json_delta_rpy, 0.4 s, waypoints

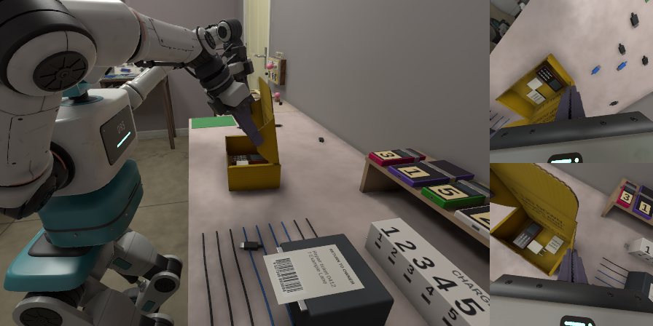R 492 -42 164, 50 18 -85, 44 -90 7, 2. L 503 227 166, 23 -4 -97, 46 89 7, 2. Camera 405 -637 405, 8 89 -46, 100 -10 -1

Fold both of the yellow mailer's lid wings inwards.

{"right": {"position": {"x": -9.4, "y": 16.6, "z": -3.9}, "rotation": {"roll": 3.3, "pitch": -2.1, "yaw": -16.8}, "grip": 0.00}, "left": {"position": {"x": -9.1, "y": -13.7, "z": -3.4}, "rotation": {"roll": -3.4, "pitch": -1.7, "yaw": 16.6}, "grip": 0.00}}
